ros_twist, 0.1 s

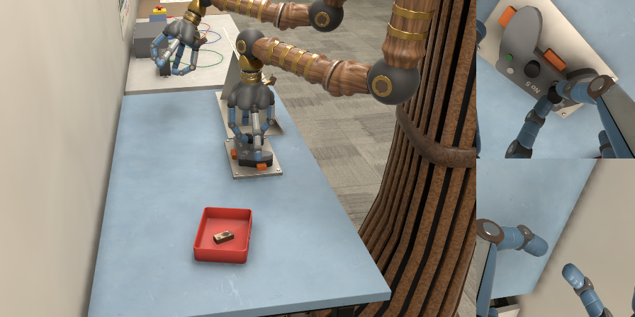R 712 -373 188, 48 31 -82, 88 -17 45, 33, tips 0 -26 163, 143 0 160, 0 26 163, -146 0 158. L 421 -65 86, 0 0 -100, -99 -16 0, 11, tips 0 14 177, 116 0 176, 1 -17 178, -115 0 177. Base. Camera 422 1212 740, 3 -87 -49, -100 -2 -2

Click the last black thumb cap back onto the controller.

right_twist: {linear: {x: 0.000, y: 0.000, z: 0.000}, angular: {x: 0.00, y: 0.00, z: 0.00}}
right_gripper: {position: 0.033}
right_thumb: {thumb_x: 0.000, thumb_y: 0.000, thumb_z: 0.000}
right_index: {index_x: 0.000, index_y: 0.000, index_z: 0.000}
right_middle: {middle_x: 0.000, middle_y: 0.000, middle_z: 0.000}
right_ring: {ring_x: 0.000, ring_y: 0.000, ring_z: 0.000}
left_twist: {linear: {x: -0.004, y: 0.001, z: -0.024}, angular: {x: 0.00, y: 0.00, z: 0.00}}
left_gripper: {position: 0.000}
left_thumb: {thumb_x: 0.000, thumb_y: 0.000, thumb_z: 0.000}
left_index: {index_x: 0.000, index_y: 0.000, index_z: 0.000}
left_middle: {middle_x: 0.000, middle_y: 0.000, middle_z: 0.000}
left_ring: {ring_x: 0.000, ring_y: 0.000, ring_z: 0.000}
cmd_vel: {linear: {x: 0.000, y: 0.000}, angular: {z: 0.00}}
